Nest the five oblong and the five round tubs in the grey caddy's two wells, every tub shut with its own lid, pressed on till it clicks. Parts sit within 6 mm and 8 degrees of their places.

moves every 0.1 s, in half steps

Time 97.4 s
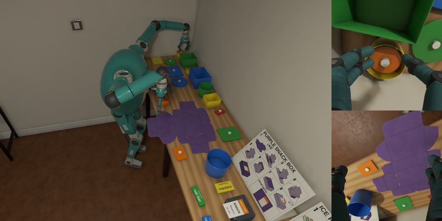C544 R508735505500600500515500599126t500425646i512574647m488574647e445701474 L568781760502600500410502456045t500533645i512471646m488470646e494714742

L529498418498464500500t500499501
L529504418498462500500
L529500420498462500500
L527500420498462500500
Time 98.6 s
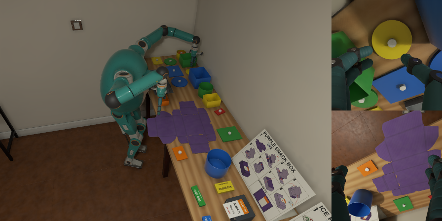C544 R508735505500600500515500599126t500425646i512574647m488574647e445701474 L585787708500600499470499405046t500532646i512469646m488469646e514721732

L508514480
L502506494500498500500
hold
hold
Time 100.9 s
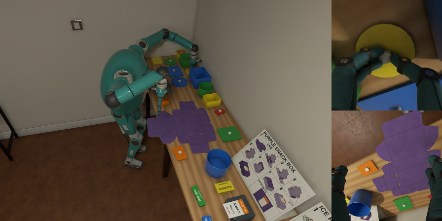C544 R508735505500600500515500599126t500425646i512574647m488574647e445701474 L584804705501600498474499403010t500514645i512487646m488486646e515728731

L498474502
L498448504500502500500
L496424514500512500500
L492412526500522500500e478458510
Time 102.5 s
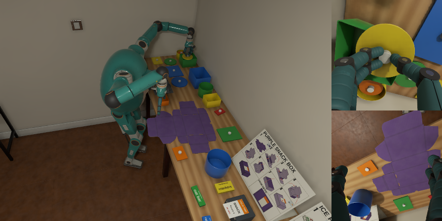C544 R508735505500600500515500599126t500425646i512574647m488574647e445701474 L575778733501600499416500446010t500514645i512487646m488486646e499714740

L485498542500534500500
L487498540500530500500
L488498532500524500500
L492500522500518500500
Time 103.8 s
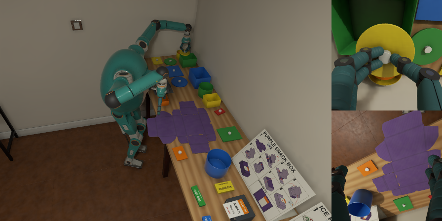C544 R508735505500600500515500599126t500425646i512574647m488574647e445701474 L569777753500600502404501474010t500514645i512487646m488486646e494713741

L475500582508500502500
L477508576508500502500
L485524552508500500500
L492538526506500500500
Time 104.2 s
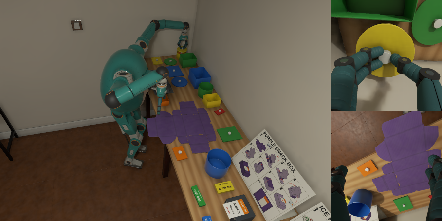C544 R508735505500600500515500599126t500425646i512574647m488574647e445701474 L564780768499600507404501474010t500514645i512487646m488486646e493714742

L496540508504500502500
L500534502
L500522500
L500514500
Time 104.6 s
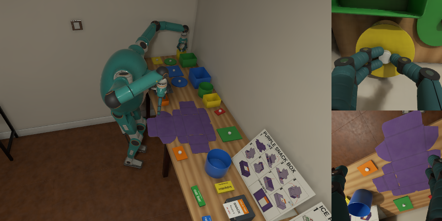C544 R508735505500600500515500599126t500425646i512574647m488574647e445701474 L563787770498600509404501473010t500514645i512487646m488486646e494716742

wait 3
L500504498
L500506498
hold
hold
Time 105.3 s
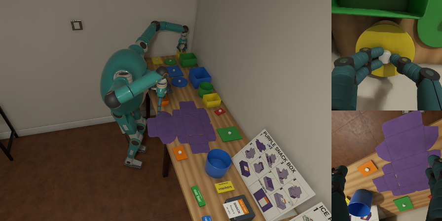C544 R508735505500600500515500599126t500425646i512574647m488574647e445701474 L563788770499600509404501473010t500513644i512487646m488486646e494716742

L500502500
L500496500
L500496502
L500498506
L498500508
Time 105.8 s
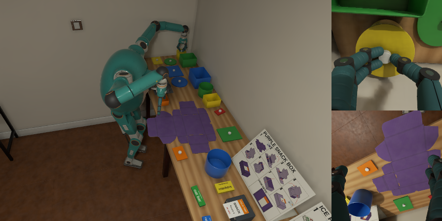C544 R508735505500600500515500599126t500425646i512574647m488574647e445701474 L563787770498600509404501474010t500513644i512487646m488486646e494716742

L498500508
L498502508496500498500
L498504506492500496500
L498504506490500496500
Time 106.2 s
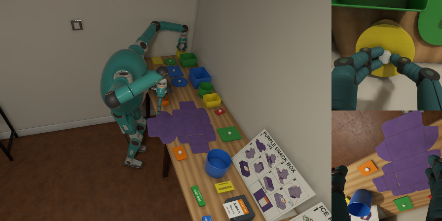C544 R508735505500600500515500599126t500425646i512574647m488574647e445701474 L563788772500600506404501474010t500513644i512487646m488486646e494716742

L498504506490500498500
L500506504492500498500
L500508502494500498500
L498516502
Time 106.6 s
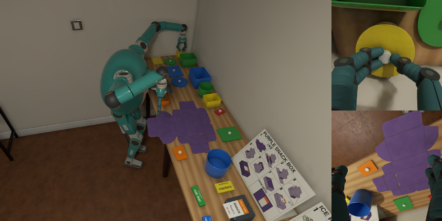C544 R508735505500600500515500599126t500425646i512574647m488574647e445701474 L563788772502600499404502474010t500513644i512487646m488486646e494717742

L500524502
L500524502i500517493m500519492
hold
hold
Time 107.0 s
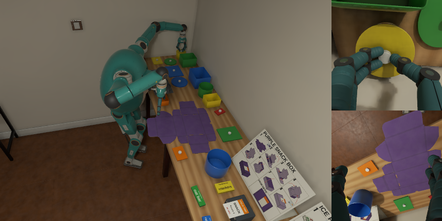C544 R508735505500600500515500599126t500425646i512574647m488574647e445701474 L563789772502600499404502473010t500513644i512487646m488486646e494718742

L500512502
L500500502
L500486502
L500470502
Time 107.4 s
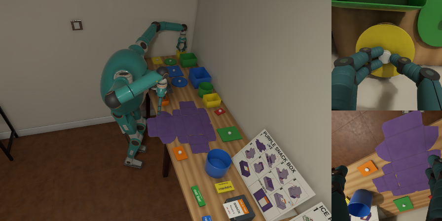C544 R508735506500600500515500599126t500425646i512574647m488574647e445701474 L563788773502600499404501474010t500513644i512487646m488486646e494717742

L500448498500502500500
L500432494500504500500
L502416490500506500500
L506408486500508500500
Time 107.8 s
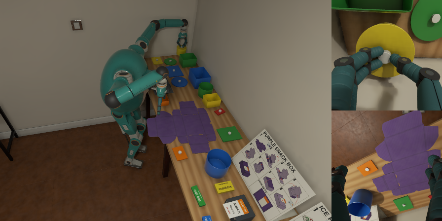C544 R508735505500600500515500599126t500425646i512574647m488574647e445701474 L563774771502600499403502477010t500513644i512487646m488486646e493713742

Re500500502 L508426478500514500500e502478494
L512454468500522500500
L515476456500530500500
L517488450500534500500
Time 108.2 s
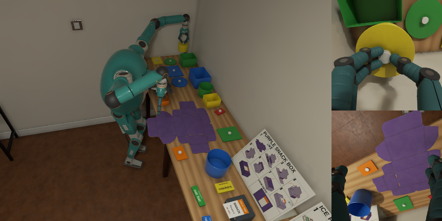C544 R508735505500600500515500599126t500425646i512574647m488574647e445701474 L565762764502600499400502493010t500513644i512487646m488486646e493710741

L517492446500536500500
L519494446500536500500
L519494446498536500500
L519494446498536500500
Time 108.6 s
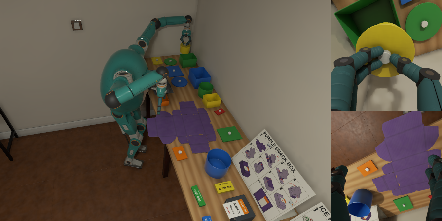C544 R508735505500600500515500599126t500425646i512574647m488574647e445701474 L569760754502600499401502517010t500513644i512487646m488486646e495710740

L519494448500534500500
L517494448500534500500
L517494446500536500500
L519492446500536500500
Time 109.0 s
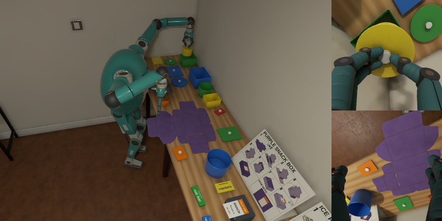C544 R508735505500600500515500599126t500425646i512574647m488574647e445701474 L573759741502600499411502546010t500513644i512487646m488486646e498711739

L519492446498536500500
L517494446498536500500i500518492
L517494450500534500500
L517494452500532500500
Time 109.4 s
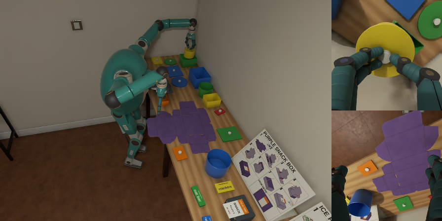C544 R508735505500600500515500599126t500425646i512574647m488574647e445701474 L577757729502600498427503568010t500513644i512487646m488486646e503712737

L514494462500526500500
L508496474500518500500
L504498486
hold
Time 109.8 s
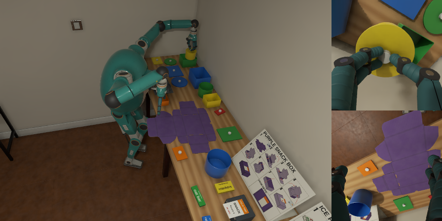C544 R508735505500600500515500599126t500425646i512574647m488574647e445701474 L579757723502600498437503578010t500513644i512487646m488486646e506713736

hold
hold
B500498498
B501494490
B502488479
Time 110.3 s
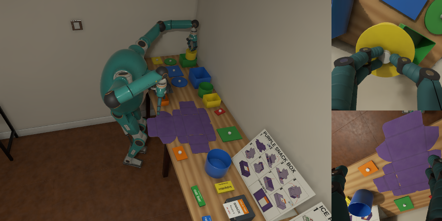C544 R507735505500600500516500599126t500425646i512574647m488574647e443701473 L580757722502600498437503578010t500513644i512487646m488486646e507713734

B502481469
B502475461
B503471454
B503468448
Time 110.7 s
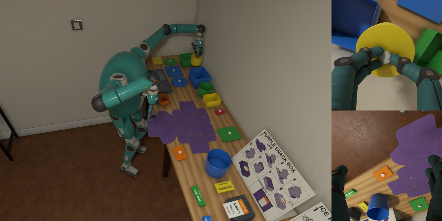C544 R493735487500600500528500596126t500425646i512574647m488574647e427701465 L592757694501600497447503585010t500513644i512487646m488486646e520713716

B503466445
B503466444
B503467446
B503470450
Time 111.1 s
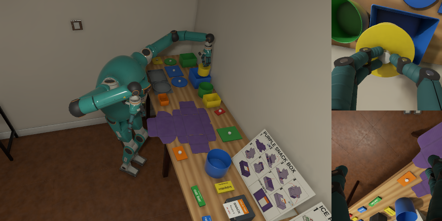C544 R470735466500600500544500590126t500425646i512574647m488574647e401701455 L603757653501600497462503593010t500513644i512487646m488486646e536713687

B503473456
B502478463
B502483472
B501489483
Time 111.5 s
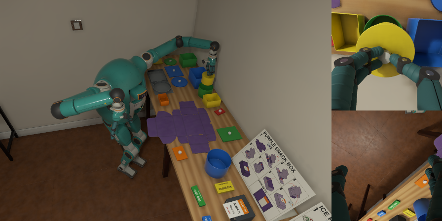C544 R453735454500600500554500584126t500425646i512574647m488574647e382701452 L606756625501600498473503596010t500513644i512487646m488486646e544713667

hold
hold
hold
hold
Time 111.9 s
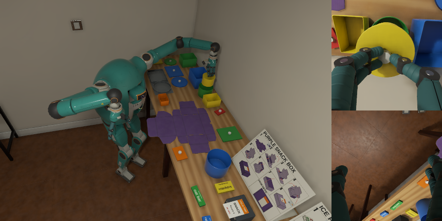C544 R451735454500600500555500584126t500425646i512574647m488574647e381701452 L606757623501600497474503597010t500513644i512487646m488486646e544713665

hold
hold
hold
hold
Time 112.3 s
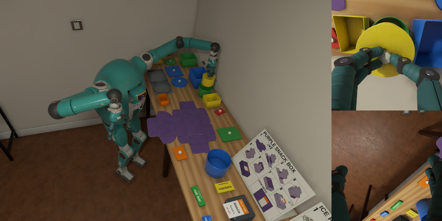C544 R451735454500600500555500584126t500425646i512574647m488574647e381701451 L606757622501600497474503597010t500513644i512487646m488486646e544713665

hold
hold
L498526506
L496558514
